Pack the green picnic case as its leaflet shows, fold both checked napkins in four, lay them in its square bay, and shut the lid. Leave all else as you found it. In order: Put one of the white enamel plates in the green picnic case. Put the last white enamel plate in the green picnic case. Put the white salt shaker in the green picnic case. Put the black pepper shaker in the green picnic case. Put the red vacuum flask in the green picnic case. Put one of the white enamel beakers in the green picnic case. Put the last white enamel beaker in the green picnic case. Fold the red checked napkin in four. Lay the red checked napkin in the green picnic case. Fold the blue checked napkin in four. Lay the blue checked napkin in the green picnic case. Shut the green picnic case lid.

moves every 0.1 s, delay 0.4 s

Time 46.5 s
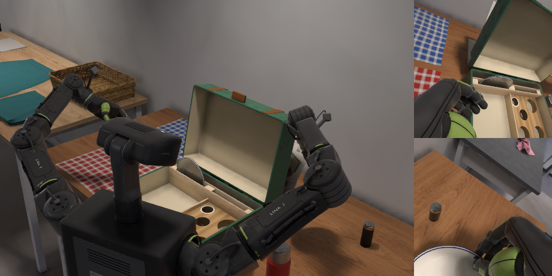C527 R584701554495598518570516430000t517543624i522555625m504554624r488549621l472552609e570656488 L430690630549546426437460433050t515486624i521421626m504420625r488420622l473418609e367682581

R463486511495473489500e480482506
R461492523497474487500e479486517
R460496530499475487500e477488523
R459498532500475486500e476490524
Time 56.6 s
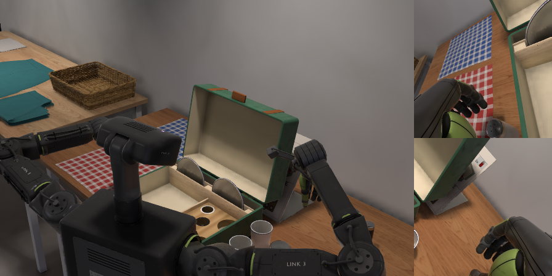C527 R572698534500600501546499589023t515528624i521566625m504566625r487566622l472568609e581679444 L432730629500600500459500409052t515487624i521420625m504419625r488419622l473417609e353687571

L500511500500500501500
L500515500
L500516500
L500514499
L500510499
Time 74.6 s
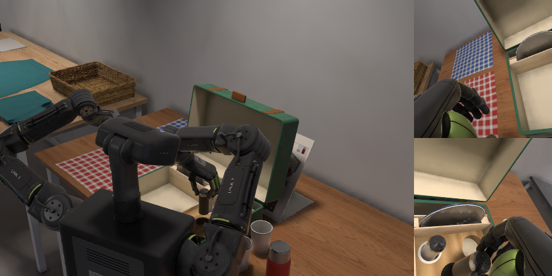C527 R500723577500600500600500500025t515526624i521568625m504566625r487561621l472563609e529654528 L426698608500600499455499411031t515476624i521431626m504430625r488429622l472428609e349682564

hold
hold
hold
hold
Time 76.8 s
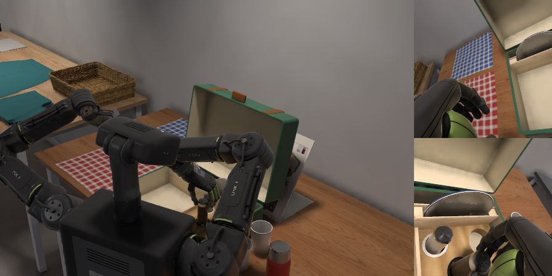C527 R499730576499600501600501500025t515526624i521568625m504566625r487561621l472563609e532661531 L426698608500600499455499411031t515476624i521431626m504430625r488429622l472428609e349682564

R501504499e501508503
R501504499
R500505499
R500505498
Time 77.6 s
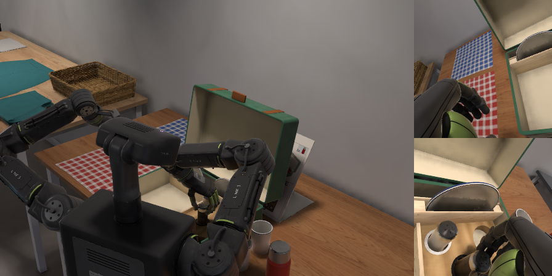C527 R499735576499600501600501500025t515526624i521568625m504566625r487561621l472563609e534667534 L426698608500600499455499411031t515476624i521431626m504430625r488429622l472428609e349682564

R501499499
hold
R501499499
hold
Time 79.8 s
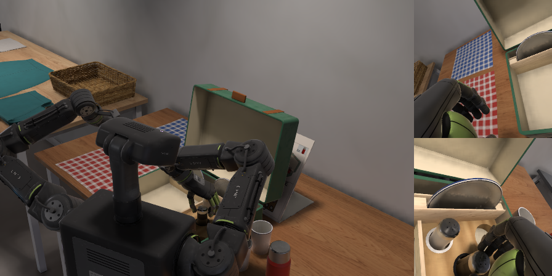C527 R499737576499600501600501500034t515522624i520571625m504571625r487572621l472573609e534668534 L426698608500600499455499411031t515476624i521431626m504430625r488429622l472428609e349682564

R510473485500521500500l500503499e492471486
R515481479500529500500e495478487
R520488476499535500500e500483487
R522491474499539500500e507489489
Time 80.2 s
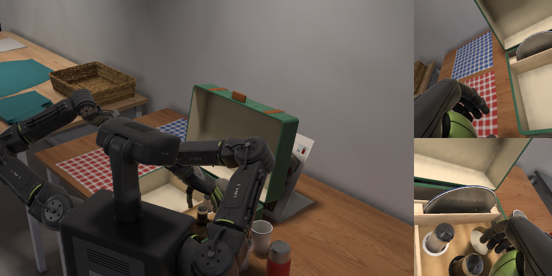C527 R500731576499600501600501498068t515505625i521589625m504588625r488587622l472590609e533663532 L426698608500600499455499411031t515476624i521431626m504430625r488429622l472428609e349682564

R522491473500541500500
R522492472499540499500
R522493472499540500500
R522492472499540500500
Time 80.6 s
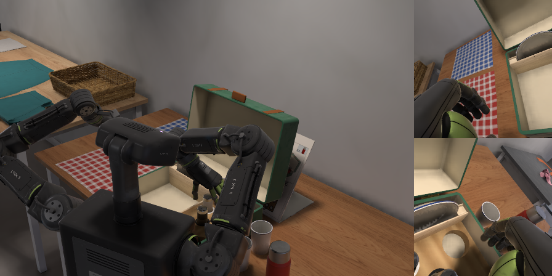C527 R505722568500600502591501459074t515502624i521591626m504591625r487592622l472593608e532653525 L426698607500600499455499411031t515476624i521431626m504430625r488429622l472428609e349682564

R522492473499540500500
R521492473499540500500
R521492472499540500500
R522492472500540500500
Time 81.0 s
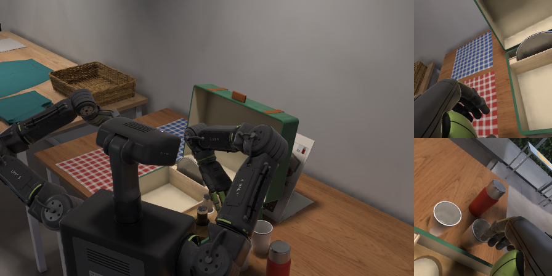C527 R515719557501600502552501415074t515502624i521591626m504591625r487592622l472593608e540650519 L426698608500600499455499411031t515476624i521431626m504430625r488429622l472428609e349682564

R522492472500540500500
R521492473499539500500e535509456
R521492473499539500500e539520452
R522493473500540500500e539528446
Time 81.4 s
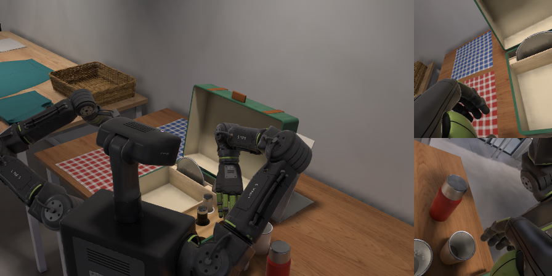C527 R524716546501600501495501400074t515502624i521591626m504591625r487592622l472593608e553649508 L426698608500600499455499411031t515476624i521431626m504430625r488429622l472428609e349682564

R522492473500540500500e534532443
R522492473500540500500e527533441
R521492472500540500500e521538439
R521493473499539500500e514540441
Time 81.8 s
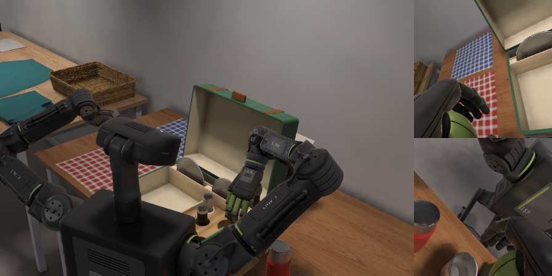C527 R532713535501600500446500416074t515502624i521591626m504591625r487592622l472593608e568652488 L426698607500600499455499411031t515476624i521431626m504430625r488429622l472428609e349682564

R521493474499539500500e508543445
R519495475500537500500
R515503480500530500500
R511511486499521500500
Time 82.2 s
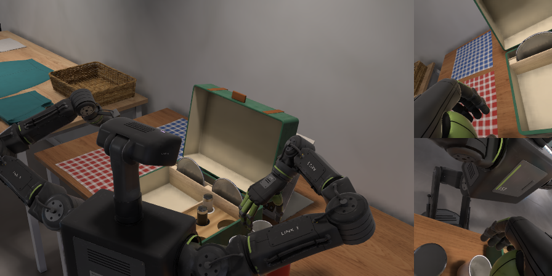C527 R542710523501600500405501468074t515502624i521591626m504591625r487592622l472593608e580667462 L426698607500600499455499411031t515476624i521431626m504430625r488429622l472428609e349682564

R506513493499511500500
R502512498500504500500
R500507500500501500500
hold
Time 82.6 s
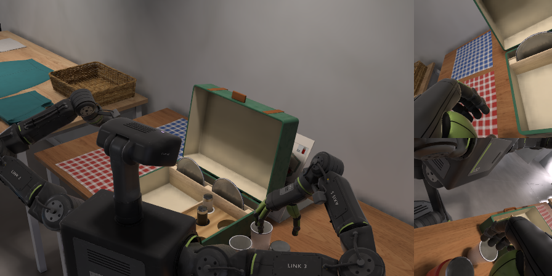C527 R550709512500600501402500521074t515502624i521591626m504591625r487592622l472593608e581685441 L426698607500600499455499411031t515476624i521431626m504430625r488429622l472428609e349682564

hold
hold
R500500500
hold
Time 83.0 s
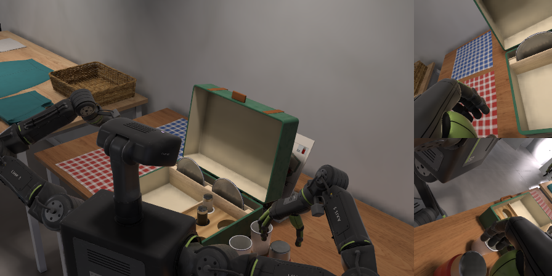C527 R552714510500600500405500531074t515502624i521591626m504591625r487592622l472593608e581691437 L426698607500600499455499411031t515476624i521431626m504430625r488429622l472428609e349682564

R500501501
hold
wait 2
R499505502
R499512503
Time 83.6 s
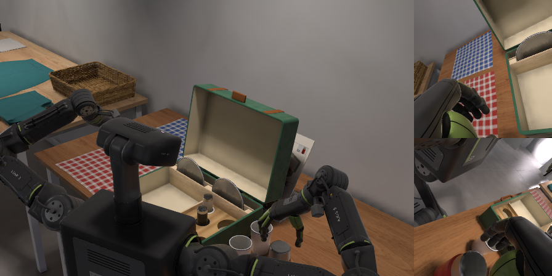C527 R552714510500600500405500531074t515502624i521591626m504591625r487592622l472593608e581691437 L426698607500600499455499411031t515476624i521431626m504430625r488429622l472428609e349682564

R499517502500500499500
R500519501
R500517500
R500513500
R499507500
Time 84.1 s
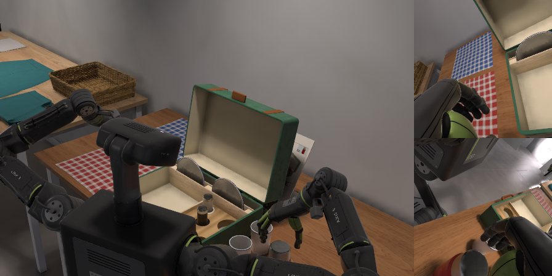C527 R551716511500600500405500531074t515502624i521591626m504591625r487592622l472593608e581692437 L426698607500600499455499411031t515476624i521431626m504430625r488429622l472428609e349682564

hold
R500499500
hold
hold
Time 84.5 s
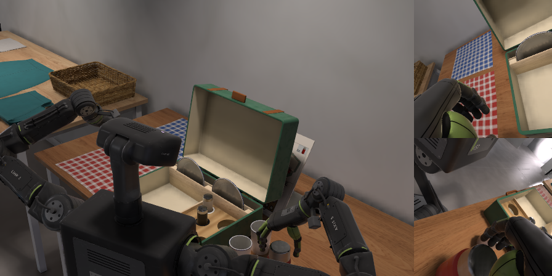C527 R551724511501600500405501531074t515502624i521591626m504591625r487592622l472593608e580694436 L426698607500600499455499411031t515476624i521431626m504430625r488429622l472428609e349682564

hold
hold
R500499501
hold
R500499500
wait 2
Rt500512500i500489500m500488500r500489500l500489501
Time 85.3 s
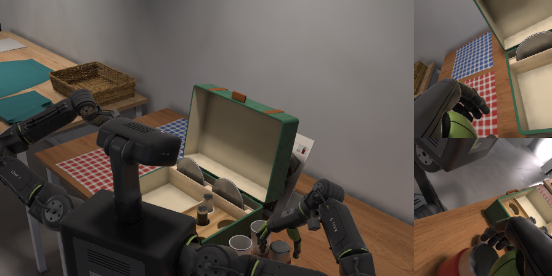C527 R551725511501600500405501531074t515502624i521591626m504591625r487592622l472593608e580694436 L426698607500600499455499411031t515476624i521431626m504430625r488429622l472428609e349682564

hold
Rt500511500i500489500m500488500r500489500l500487500
Rt500499500i500490500r500489500l500495500
Rt500497500i500495500m500499500r500495500l500495500
Rt500505499i500498499m500498499r500495500l500497500
Rt501521498i499494499m501495499
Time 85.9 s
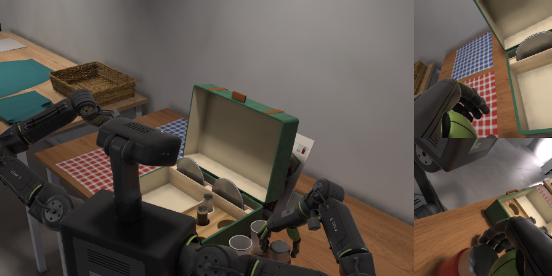C527 R551725511501600500405501531061t515508625i521585626m504584626r487586622l473585609e580694436 L426698607500600499455499411031t515476624i521431626m504430625r488429622l472428609e349682564

Rt502531494i499487497m501492498
Rt502531493i499484497m500490498
Rt502532492i500481496m500487497r500498500l500497500
Rr500497500
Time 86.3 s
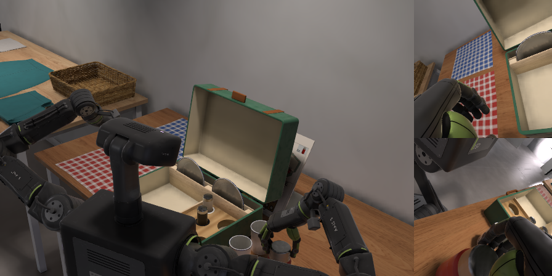C527 R551725512501600500405501531052t515510624i521577626m504578625r487575622l473576609e580694436 L426698607500600499455499411031t515476624i521431626m504430625r488429622l472428609e349682564

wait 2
R499493500
R499486501
R498475504
R495465509
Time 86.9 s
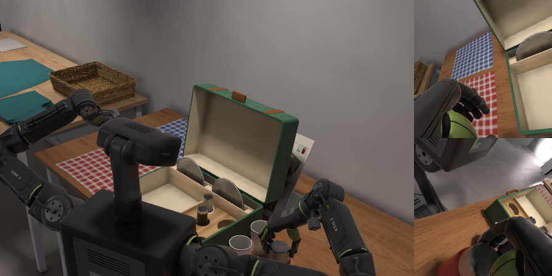C527 R551725511501600500405501531048t516515624i522578625m504578626r487570622l472572609e580694436 L426698607500600499455499411031t515476624i521431626m504430625r488429622l472428609e349682564

R490459518
R485457527
R482457534
R480459536
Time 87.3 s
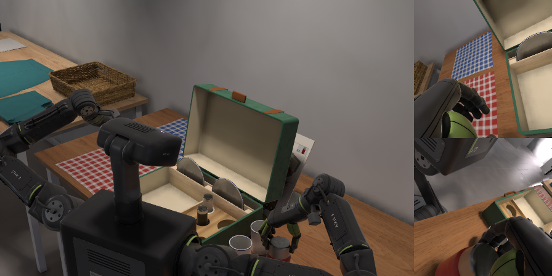C527 R551720512500600500405500531048t516515624i522578625m504578626r487570622l472572609e581692437 L426698607500600499455499411031t515476624i521431626m504430625r488429622l472428609e349682564

R478466538
R476476540
R472489543e488472540
R470501545e487477542
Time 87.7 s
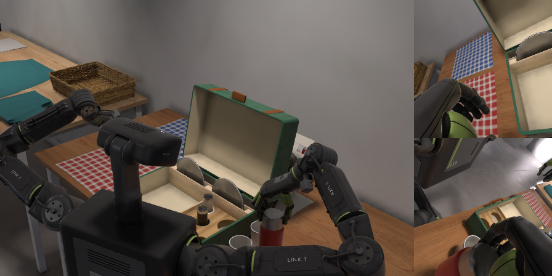C527 R546702523501600500405501531048t516515624i522578625m504578626r487570622l472572609e581677449 L426698607500600499455499411031t515476624i521431626m504430625r488429622l472428609e349682564

R468507546e486483544
R468509546e484487546
R472510544e484492544
R477512540e485497540
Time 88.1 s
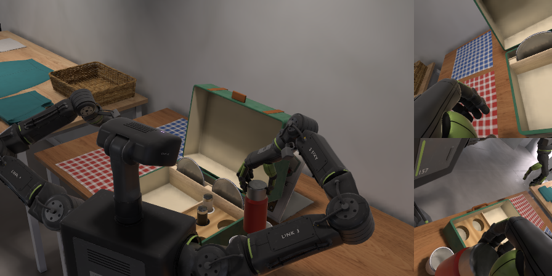C527 R535692540501600499405501531048t516515624i522578625m504578626r487570622l472572609e578662467 L426698607500600499455499411031t515476624i521431626m504430625r488429622l472428609e349682564

R488516529e491503528
R497520517e497507516
R504524506e503510506
R505526499e506511501
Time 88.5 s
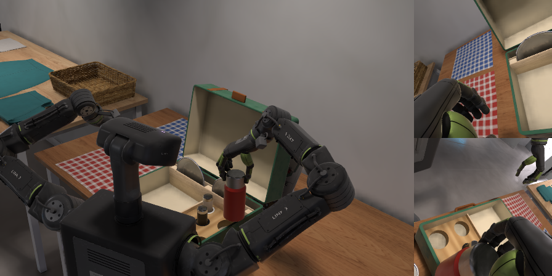C527 R523696558501600499405501531048t516515624i522578625m504578626r487570622l472572609e571656487 L426698608500600499455499411031t515476624i521431626m504430625r488429622l472428609e349682564

R503521497e505508500
R501513498
R500505499
hold
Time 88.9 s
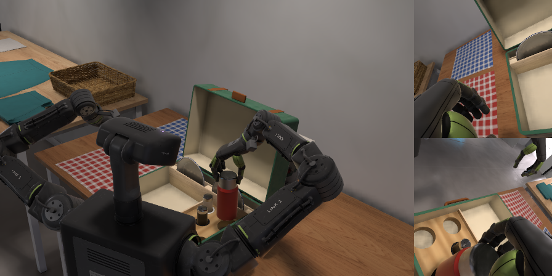C527 R519705570501600499405501531048t515515624i522578625m504578626r487570622l472572609e569659496 L426698608500600499455499411031t515476624i521431626m504430625r488429622l472428609e349682564

hold
hold
hold
hold
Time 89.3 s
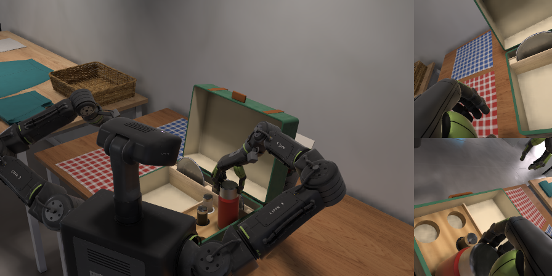C527 R519713570501600500405501531048t515515624i522578625m504578626r487570622l472572609e570662496 L426698608500600499455499411031t515476624i521431626m504430625r488429622l472428609e349682564

R501497497
hold
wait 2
R500498499
R500499500
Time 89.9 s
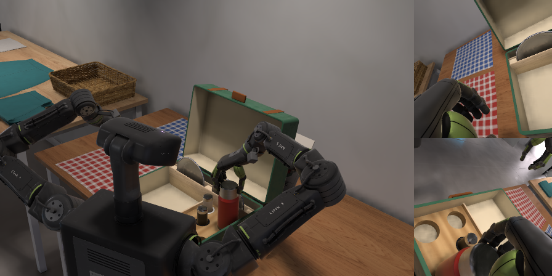C527 R519713569501600500405501531048t515515624i522578625m504578626r487570622l472572609e570662496 L426698608500600499455499411031t515476624i521431626m504430625r488429622l472428609e349682564

R501501501
R501501502
R501501502501500501500
R501501501
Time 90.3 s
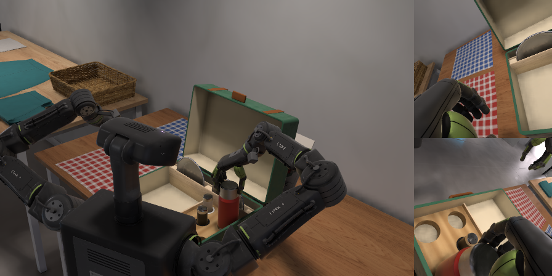C527 R519713569501600500405501531048t515515624i522578625m504578626r487570622l472572609e571662495 L426698608500600499455499411031t515476624i521431626m504430625r488429622l472428609e349682564

R502502501
R501502500
R500503499
R500503498
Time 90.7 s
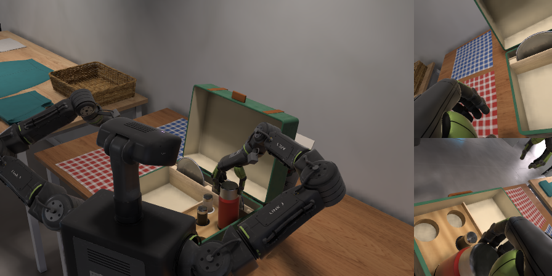C527 R520714571500600500405500531048t515515624i522578625m504578626r487570622l472572609e571662496 L426698608500600499455499411031t515476624i521431626m504430625r488429622l472428609e349682564

R501503499
R500504499
R500504499
R500504498
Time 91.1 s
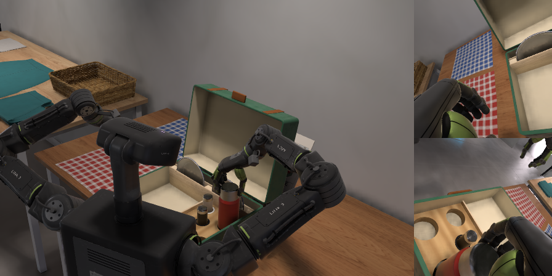C527 R520716571500600501405500531048t515515624i522578625m504578626r487570622l472572609e571663497 L426698608500600499455499411031t515476624i521431626m504430625r488429622l472428609e349682564

R501503498
R501503498i498481496m501486496
R500504499
R500504499
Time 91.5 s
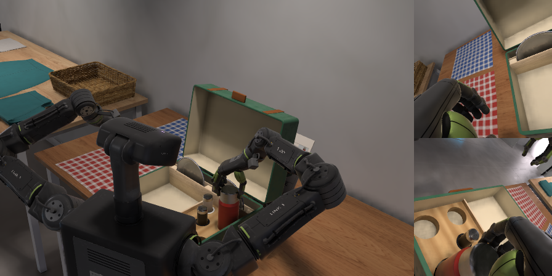C527 R520718571500600501405500531048t515515624i522578625m504578626r487570622l472572609e571664497 L426698608500600499455499411031t515476624i521431626m504430625r488429622l472428609e349682564

R500503499
R500503499
R500503498
R501504498
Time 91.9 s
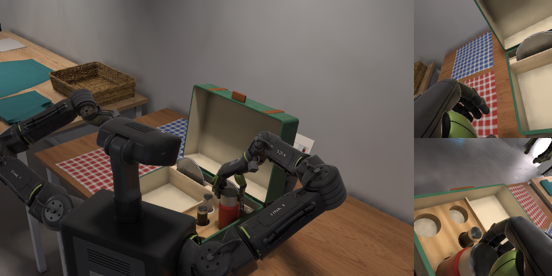C527 R520721571500600501405500531048t516515624i521578625m504578626r487570622l472572609e572665497 L426698608500600499455499411031t515476624i521431626m504430625r488429622l472428609e349682564

R501498499
R501497499t500531492
hold
hold
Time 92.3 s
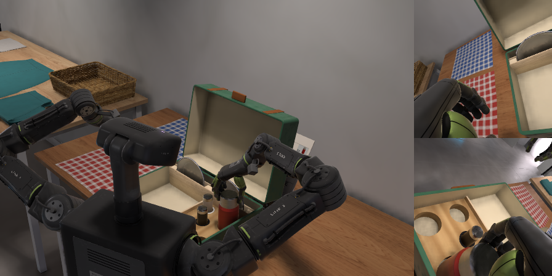C527 R520723571500600501405500531048t516515624i521578625m504578626r487570622l472572609e572666498 L426698607500600499455499411031t515476624i521431626m504430625r488429622l472428609e349682564

hold
hold
R500499499t501519497i500488498m501492498
Rt500503500i500498500m500498500
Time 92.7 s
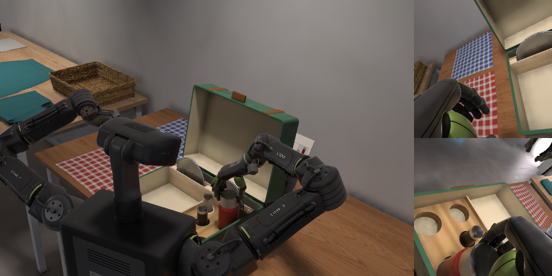C527 R520723571500600501405500531048t515515624i521578625m504578625r487570622l472572609e572666498 L426698608500600499455499411031t515476624i521431626m504430625r488429622l472428609e349682564

R501499498t500498500i500502500m500502500r500502500l500502500
Rt500497500i499504500m500504500r500504500l500504500
Rr500504500l500504500
hold
Ri500501500m500499500
hold
